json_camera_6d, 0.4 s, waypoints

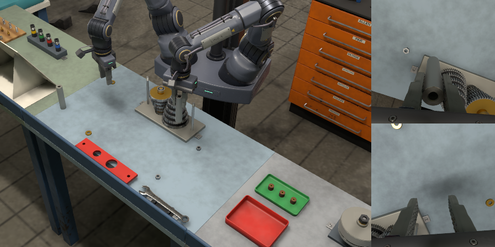R -311 -178 1762, -2 73 69, -58 -57 58, 42. L -22 -75 1604, -4 74 67, -91 -30 28, 24. Base. Camera 1246, 3 -73 -68
{"right": {"position": [-0.311, -0.178, 1.762], "rotation": [-0.817, 0.381, -0.432, -0.575, -0.573, 0.584], "gripper": 0.042}, "left": {"position": [-0.022, -0.075, 1.604], "rotation": [-0.402, 0.605, -0.687, -0.915, -0.296, 0.275], "gripper": 0.024}, "base": [0.000, 0.000, 0.000]}

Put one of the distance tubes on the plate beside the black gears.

{"right": {"position": [-0.453, -0.170, 1.781], "rotation": [-0.698, 0.471, -0.539, -0.715, -0.492, 0.496], "gripper": 0.043}, "left": {"position": [0.033, -0.148, 1.627], "rotation": [-0.507, 0.573, -0.644, -0.862, -0.363, 0.354], "gripper": 0.001}, "base": [0.000, 0.000, 0.000]}
